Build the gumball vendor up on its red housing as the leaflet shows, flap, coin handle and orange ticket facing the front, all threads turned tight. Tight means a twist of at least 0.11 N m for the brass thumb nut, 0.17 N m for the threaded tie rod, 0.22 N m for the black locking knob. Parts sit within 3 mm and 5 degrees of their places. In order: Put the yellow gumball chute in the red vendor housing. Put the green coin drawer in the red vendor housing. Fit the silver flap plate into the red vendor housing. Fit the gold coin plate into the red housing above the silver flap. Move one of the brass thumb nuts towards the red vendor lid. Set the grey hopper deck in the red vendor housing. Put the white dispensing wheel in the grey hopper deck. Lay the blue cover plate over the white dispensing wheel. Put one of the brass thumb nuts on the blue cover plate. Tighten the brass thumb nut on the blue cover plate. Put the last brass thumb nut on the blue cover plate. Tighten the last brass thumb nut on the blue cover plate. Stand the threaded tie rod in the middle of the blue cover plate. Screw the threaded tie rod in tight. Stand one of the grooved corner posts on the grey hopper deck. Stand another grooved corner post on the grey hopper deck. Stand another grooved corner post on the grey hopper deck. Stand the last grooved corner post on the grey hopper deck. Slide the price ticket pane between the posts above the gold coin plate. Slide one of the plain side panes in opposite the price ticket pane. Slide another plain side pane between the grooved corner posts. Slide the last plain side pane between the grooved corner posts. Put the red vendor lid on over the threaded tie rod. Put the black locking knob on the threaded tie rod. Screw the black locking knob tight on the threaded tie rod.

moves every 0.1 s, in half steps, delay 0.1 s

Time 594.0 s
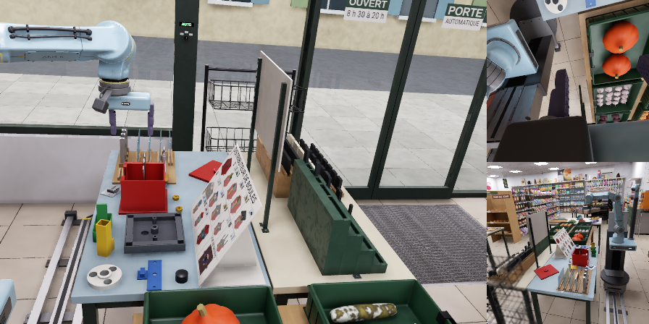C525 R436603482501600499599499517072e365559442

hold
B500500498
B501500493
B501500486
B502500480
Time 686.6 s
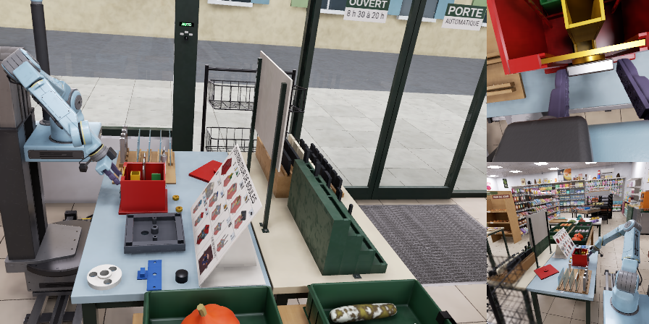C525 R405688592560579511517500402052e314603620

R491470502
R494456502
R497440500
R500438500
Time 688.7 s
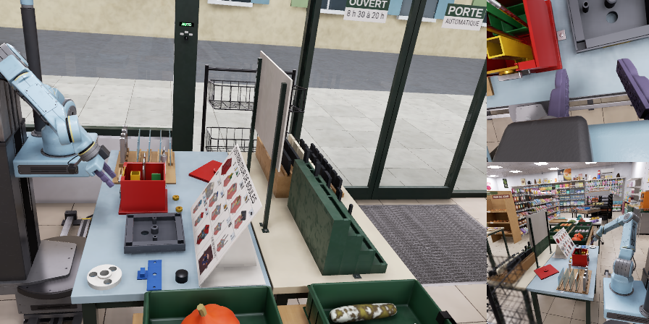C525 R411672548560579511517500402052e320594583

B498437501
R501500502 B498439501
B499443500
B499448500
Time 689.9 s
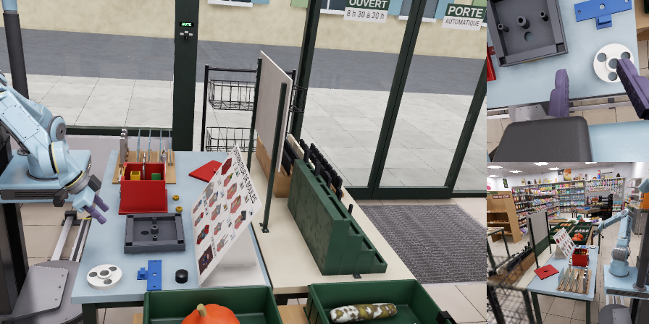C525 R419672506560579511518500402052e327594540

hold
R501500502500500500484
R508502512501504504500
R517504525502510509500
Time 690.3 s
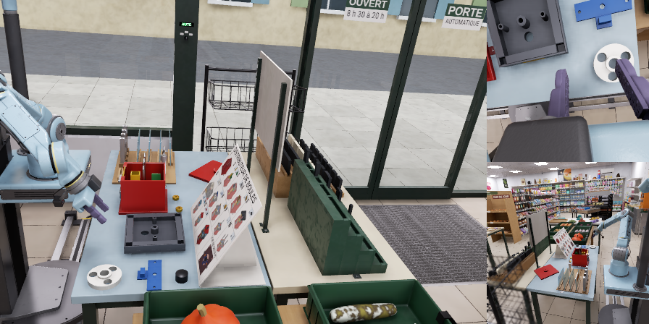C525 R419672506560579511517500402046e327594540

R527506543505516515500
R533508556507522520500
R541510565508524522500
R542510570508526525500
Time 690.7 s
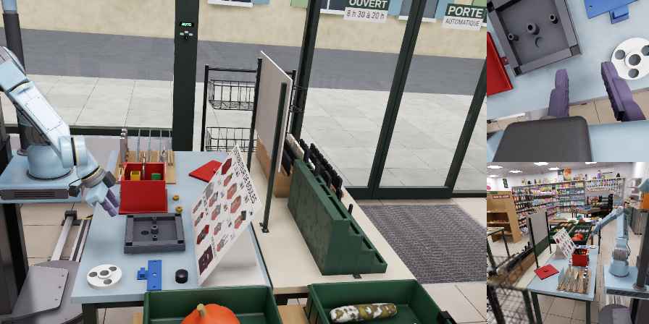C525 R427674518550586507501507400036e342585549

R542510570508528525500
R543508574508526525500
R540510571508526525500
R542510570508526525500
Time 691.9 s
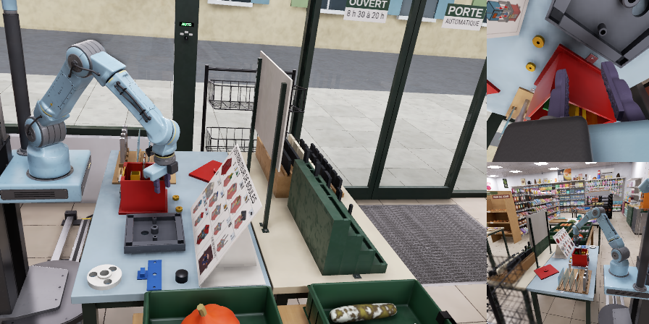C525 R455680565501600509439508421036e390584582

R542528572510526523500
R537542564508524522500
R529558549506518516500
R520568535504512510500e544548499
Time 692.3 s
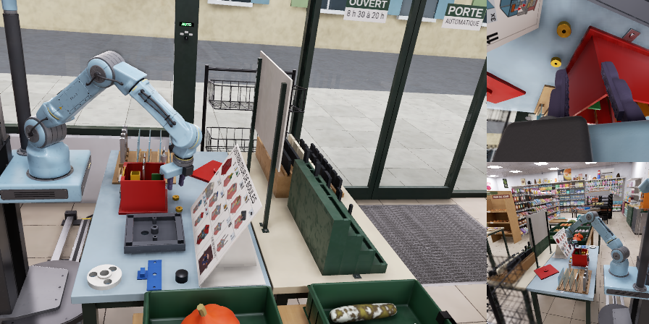C525 R463689579488598516425501433035e403594587

R511572519502506506500
R507572508503502503500
R503558503
R500538500
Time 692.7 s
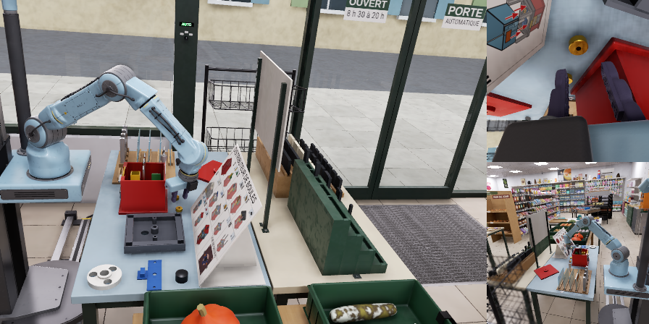C525 R464703581485597518424500436036e409603585

R500520500
hold
hold
hold
hold
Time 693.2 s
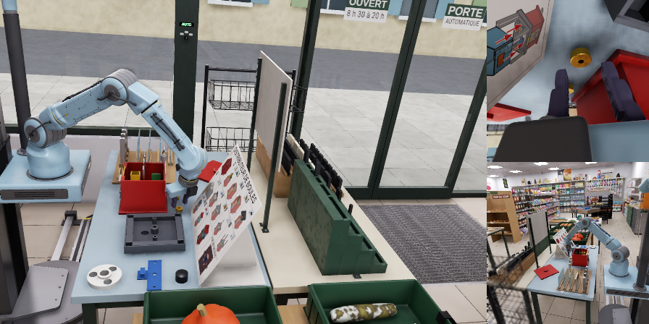C525 R464706581485597518424500435036e410604585

R497516500500502500500
R496530498498502501500
R496530498
R496520498
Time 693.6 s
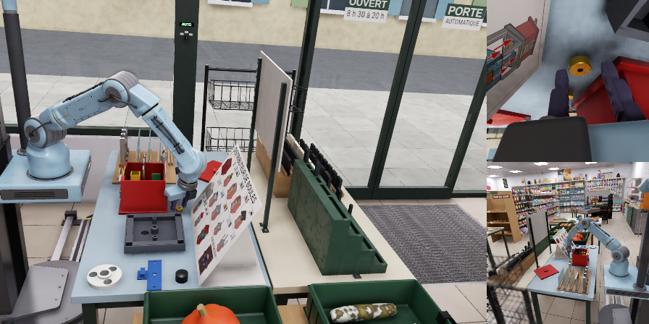C525 R464710581485597517423499436036e412606585

hold
R499504498
hold
R500500500500500500464
hold
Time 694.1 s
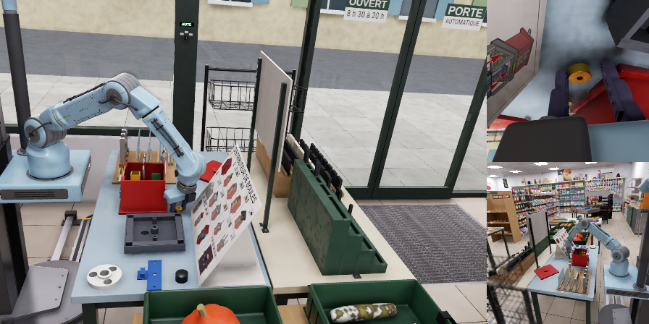C525 R463712581485597517423499436035e412607584

hold
hold
hold
hold
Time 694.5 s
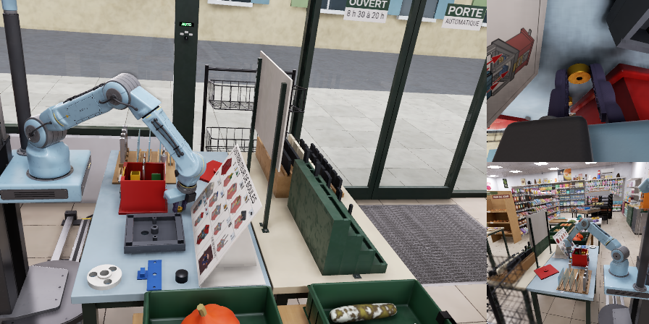C525 R463712581485597517423499436024e412607584

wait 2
R500482500
R501460502
R502434509
R506420519
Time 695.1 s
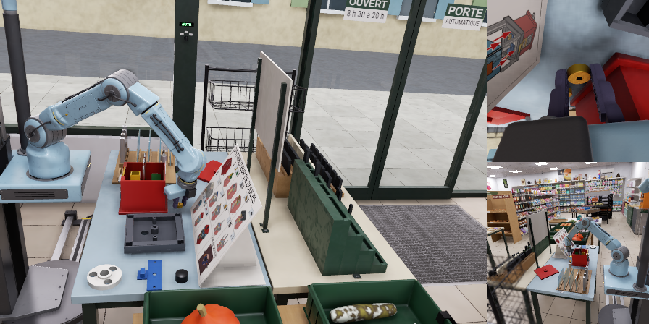C525 R464704582485597517423499436024e409602586

R515420542
R524436567
R531466587
R533490596
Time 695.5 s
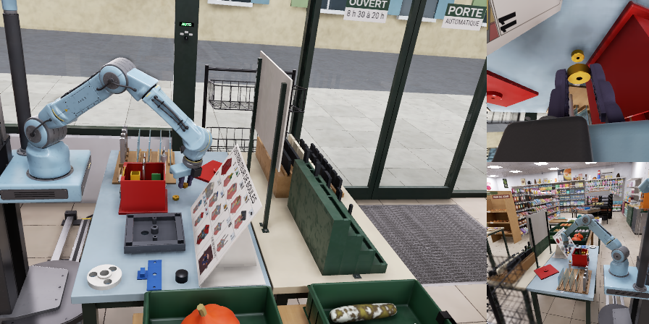C525 R468690595485597517423499436024e408596595

R536510599
R534520597502500499500e527524540
R528536581
R521552561
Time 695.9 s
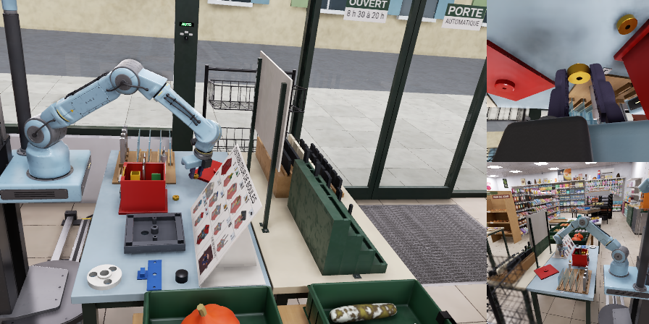C525 R475693613485597517423500436024e412600603

R516566539
R508570522
R504556507
R501536502
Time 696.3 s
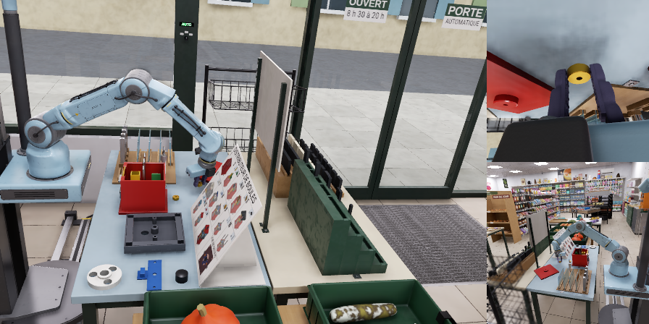C525 R478708621485597518423500436024e420610607

R499518498
hold
hold
R502500499
hold
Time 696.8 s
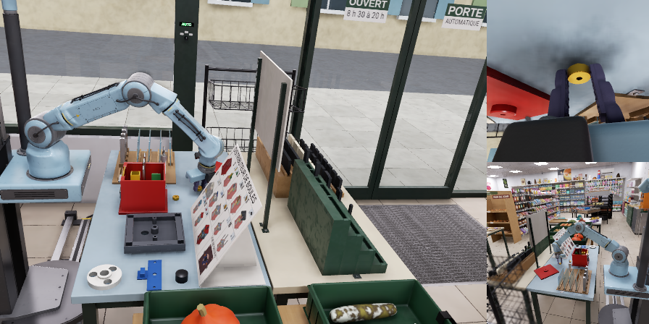C525 R478711621486597518423500436024e420611607

R500502500
R498504501500498500500
R498506501
R500506500
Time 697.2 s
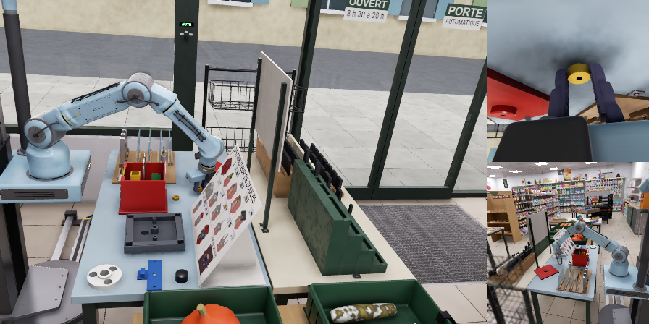C525 R478711621485597518424500436024e421612607

R499504498
hold
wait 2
R500500500500500500510
R500500500500500500508
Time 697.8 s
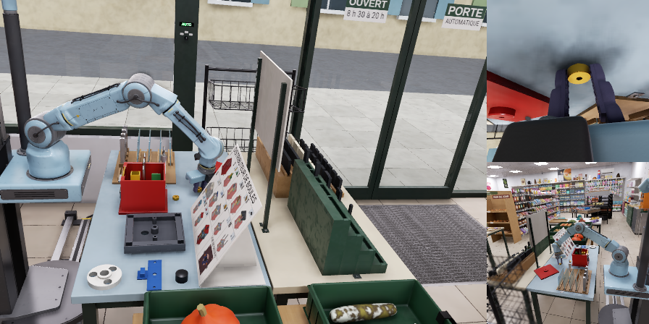C525 R478712621485597518424500436024e421612607

hold
hold
R501492502
R503478503
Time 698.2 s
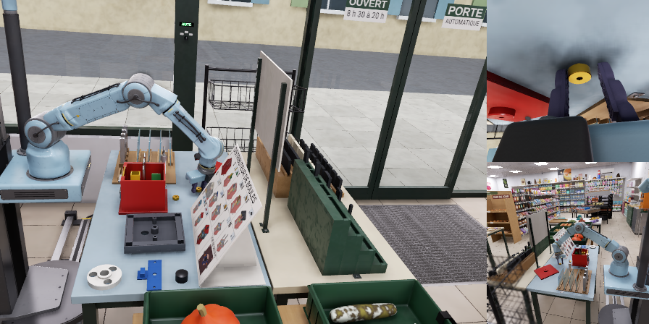C525 R478712621485597518424500436032e421612607

R504454502
R503426500
R500406497
R496396493500502500500
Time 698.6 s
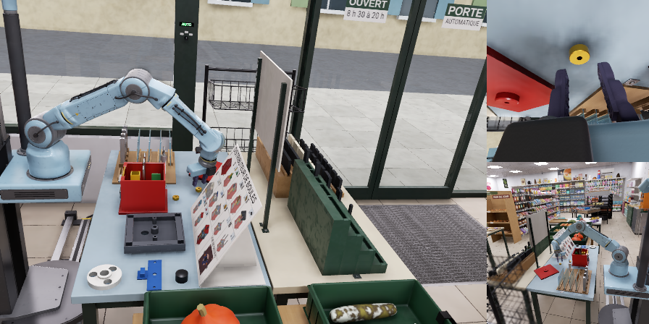C525 R478699621486597518424500436032e416604608

R490402474497506500500
R482416446496508498500
R476438423495512497500
R470464407493516498500e460464460
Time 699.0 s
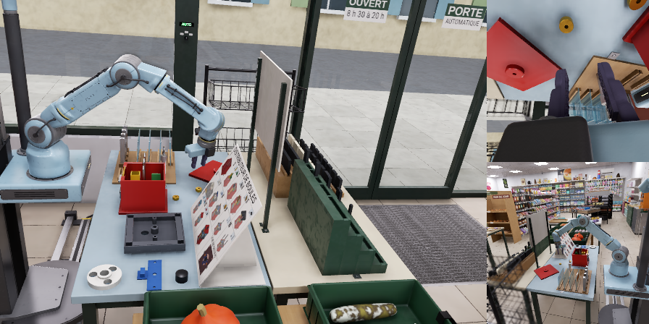C525 R475680613488598516420500439032e407593605

R467484398492518497504
R468494393492518497500
R466496394492518497500
R466500394492518497500
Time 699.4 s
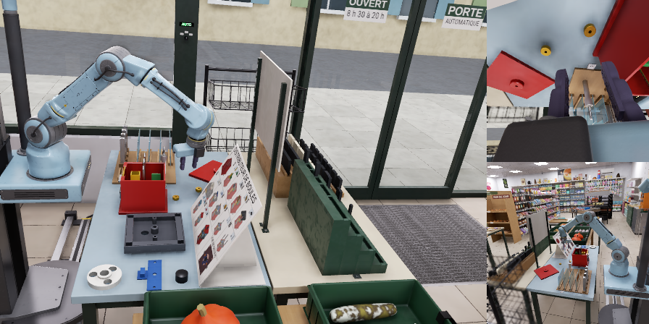C525 R468676591492599512413499451036e400588597

R466500394492518497500
R466500397492518497500
R466500397492518497500
R466502394490518495500
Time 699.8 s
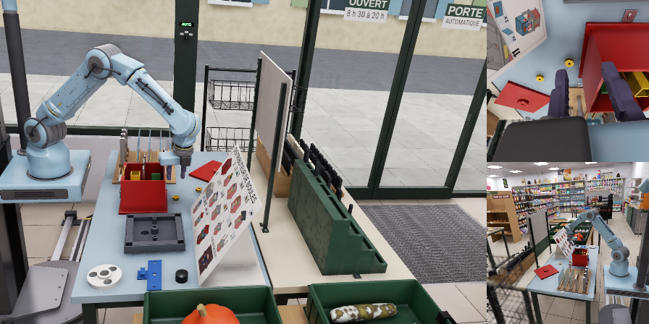C525 R461676568496600506407499463036e395586589

R469510397490516495500
R471526406493516495500
R476542420495514497500
R479558439496510498500
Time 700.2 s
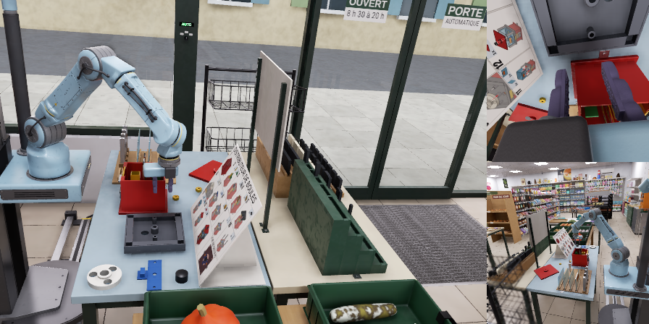C525 R454680546500600501403500475036e394588581

R488566462496506498500
R493574480e518534471
R498566491
R500550497
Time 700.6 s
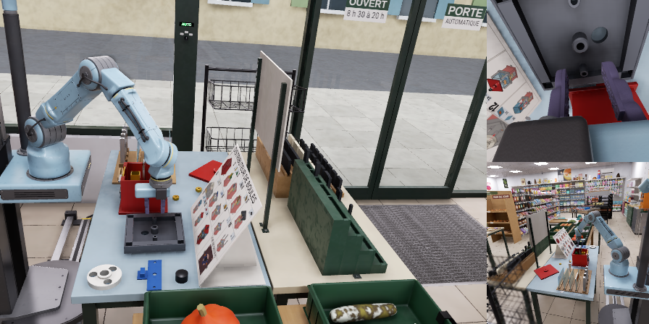C525 R451695539501600499402500479036e397595575

R500530500
hold
hold
hold
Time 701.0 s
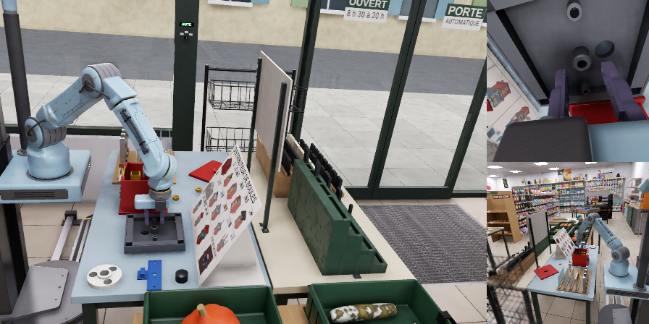C525 R451700539501600499402501479036e399597574

R500500500
R500502500
R498512501500502500500
R497522503
R498530501
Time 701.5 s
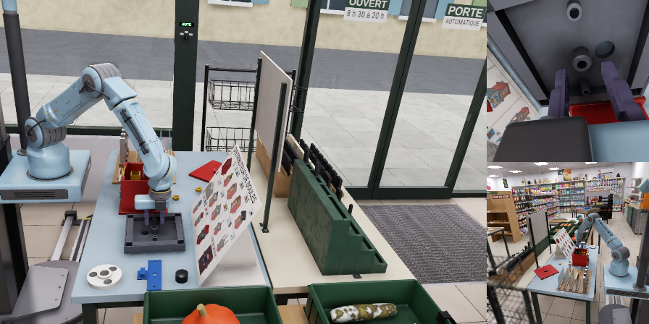C525 R451702539501600499402501480036e400598574

R498532501
R497526500501500502500
R496514498
hold
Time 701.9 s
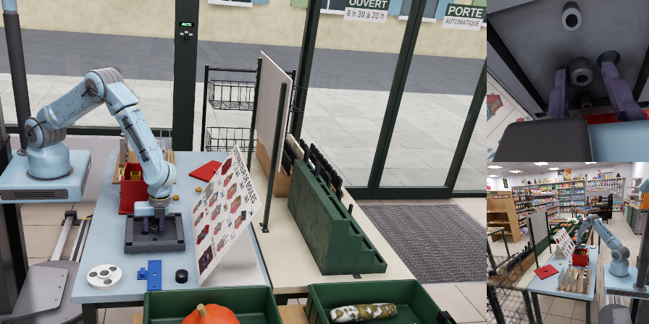C525 R451707539500600499402500479036e401600573

R498502501
R500502500500500500464
R500500500
hold
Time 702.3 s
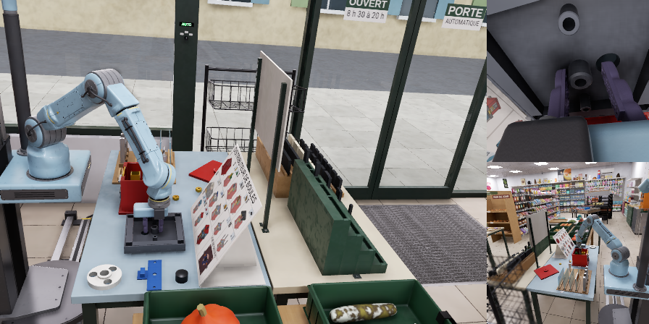C525 R450708539500600499402500479036e401601573

hold
hold
hold
hold
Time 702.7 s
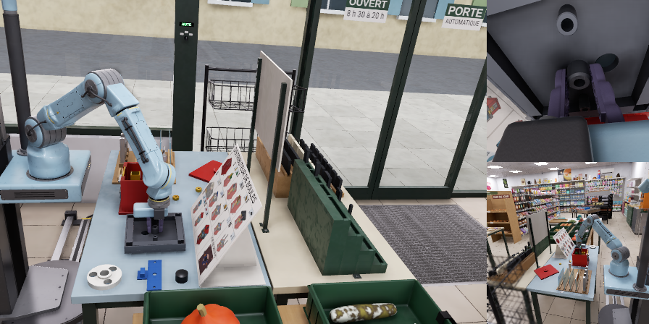C525 R450708539500600499402500479024e401601573

hold
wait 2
R500484500
R500462500
R500432500
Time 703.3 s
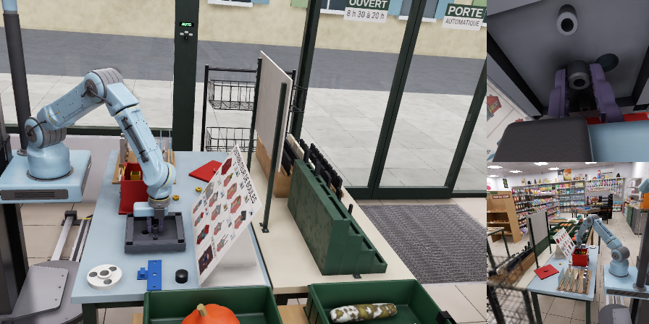C525 R450706539500600500402500479024e401600573

R502410499
R500398500
R498394501
R500392503
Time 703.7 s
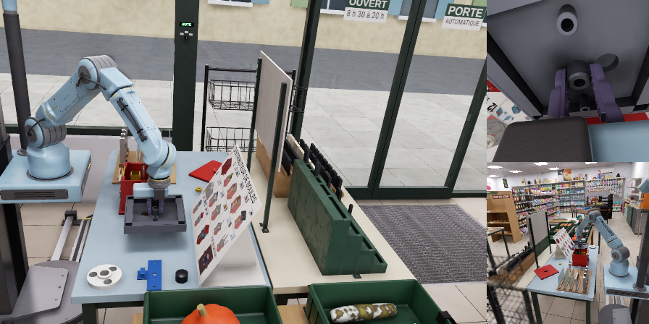C525 R450684539500600500402500480024e393589578

R498394504
R495396515
R488404532
R480422557499502498500e455452539
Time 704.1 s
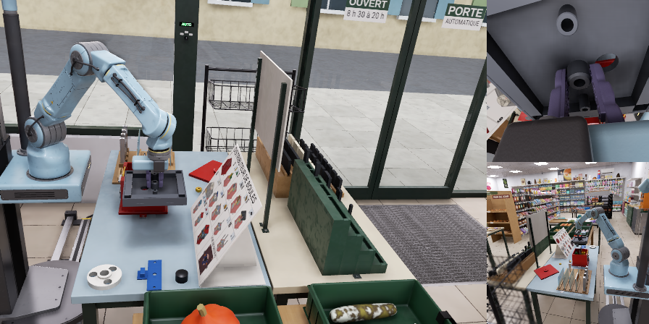C525 R449665541500600499402500480024e388583583

R472442575
R467466590500502500500
R464486595
R465498597
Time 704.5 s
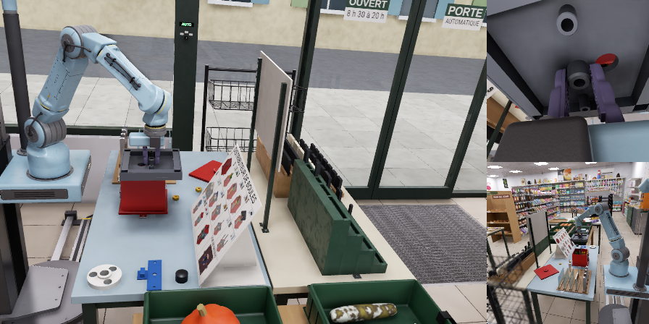C525 R442655561501600499402501481024e375570596

R463500598500502500500
R464502595
R464504592
R469514583500502503500
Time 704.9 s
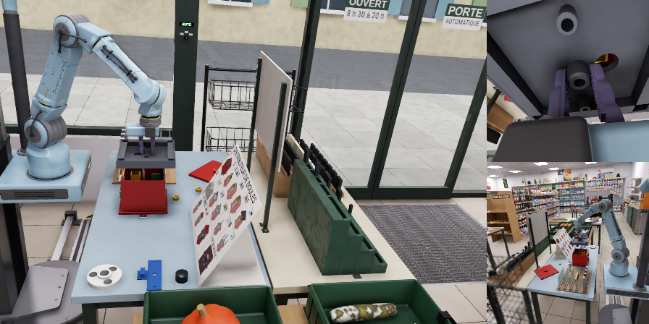C525 R434656582502600499402501483024e366565606

R476524564
R486530536
R494526511
R499514498
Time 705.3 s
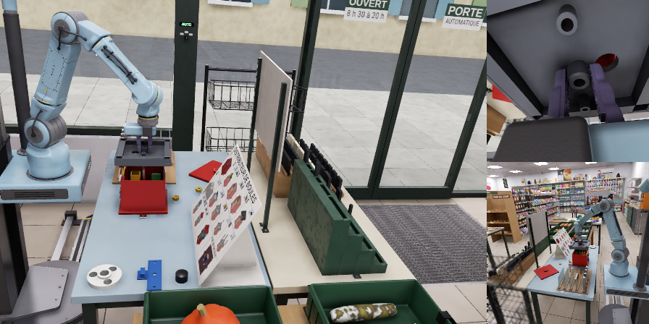C525 R431663591501600499401501483024e366564608

R500502497
R500496500
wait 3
R499498498
R497502500
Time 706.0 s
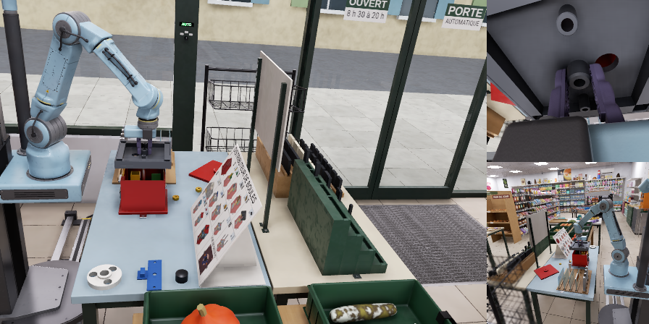C525 R431663591501600499401500483024e367565608

R497504500501498502500
R497504500
R499504498500500500500
R498506501
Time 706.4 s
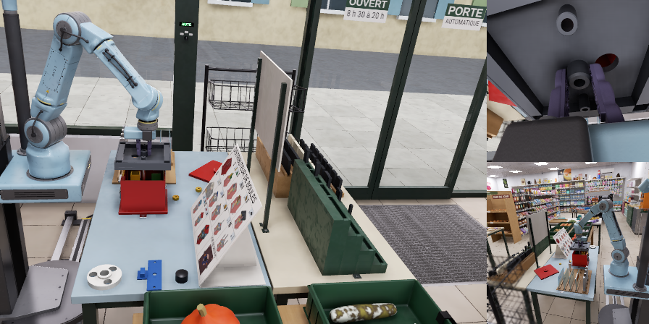C525 R431665590500600499402500482024e367565608

R498504501
R500502500
R500500500
R500500500
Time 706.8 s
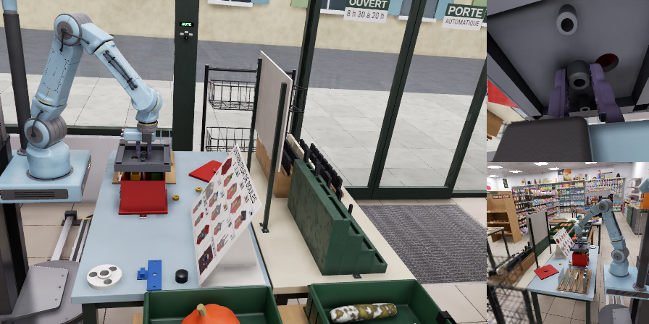C525 R430667590500600499401500483024e368565608

R500498500
hold
hold
R500508500
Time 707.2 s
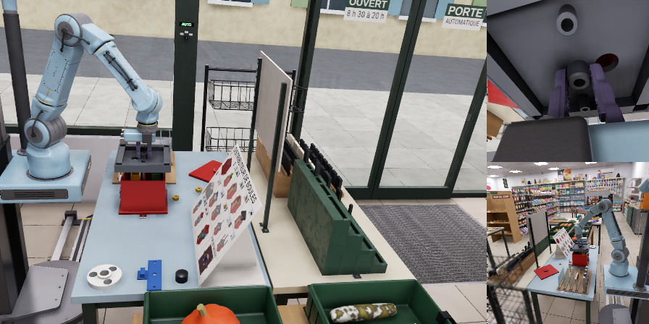C525 R431667590500600499401500483024e368565608

R500522500
R500534500
R499534498
R500526500
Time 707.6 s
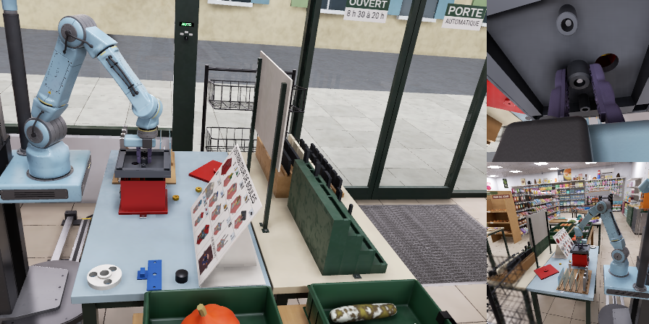C525 R431673590501600499402500483024e371567607

R500516500
R500508500
R500504500
hold
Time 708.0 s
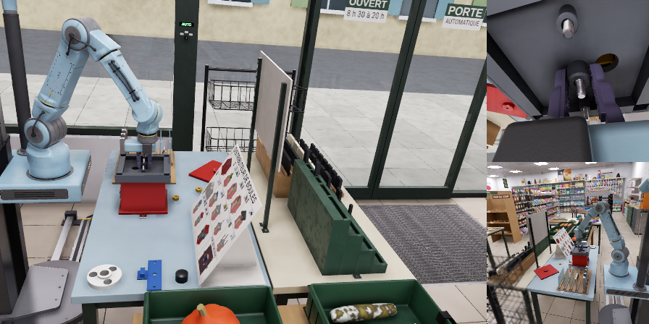C525 R431677590500600499401500483024e374568606

R499500498
hold
hold
R500496500
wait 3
R500500500500500500510
R500500500500500500508
hold
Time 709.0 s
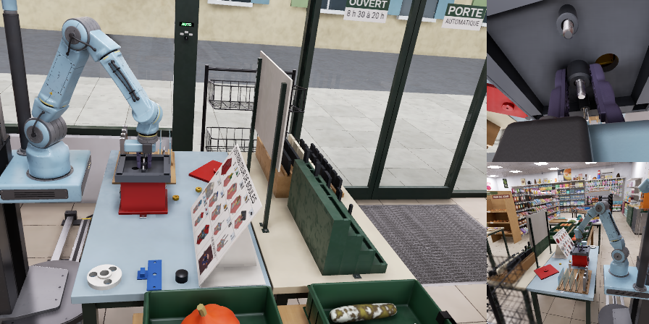C525 R431677590500600499402500483029e375568606

hold
R500496500
R503484500
R503462500
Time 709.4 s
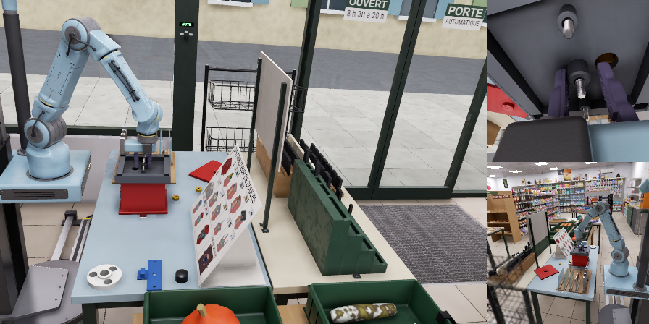C525 R431676590500600499401500483032e374568606

R503434497
R500428479
R498458440500502500500
R498494409500504500500
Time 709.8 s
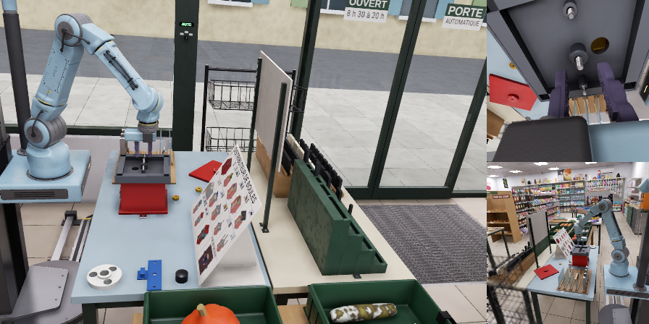C525 R431663587501600499401500483032e367565606

R499518398500504500500
R499530395500504500518
R499534395500504500500
R499534395500504500500
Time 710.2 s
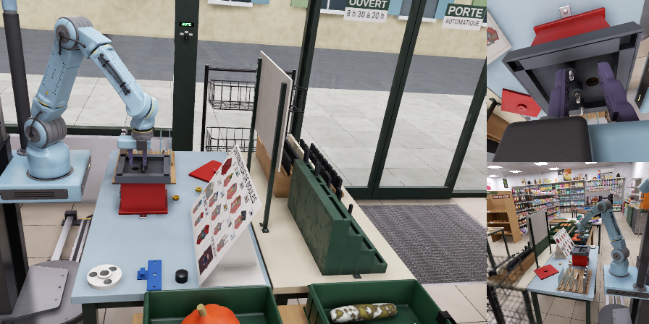C525 R431667565500600499401500486038e374569597

R497534396500504500500
R497534396499504498500
R497534396499504498500
R498534394e521542429
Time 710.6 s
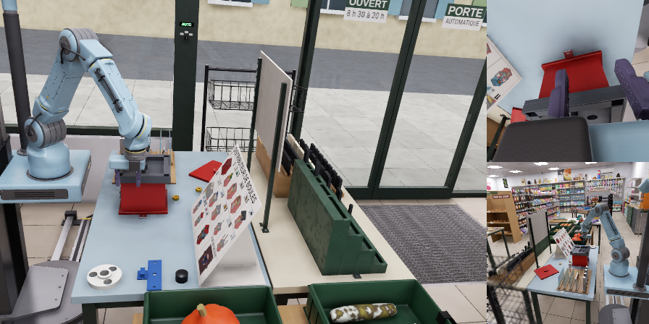C525 R430675542500600499401500489050e380577584

R497534396500504500500e516544427
R497534396
R500534397499504498500
R499534398499504498500
